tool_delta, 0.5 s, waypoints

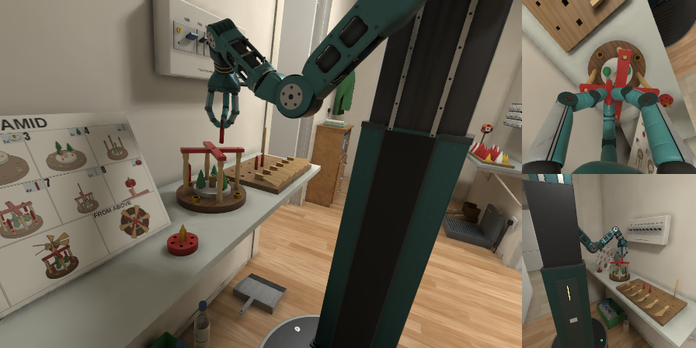R -109 116 795, -1 100 1, -4 1 -100, 7, tips 0 -12 151, 11 6 151, -10 6 151. Base. Camera 1112, 3 32 95, 100 -9 0

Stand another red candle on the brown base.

R465590515499501516509t500522486i473484478m527484477 B500500500
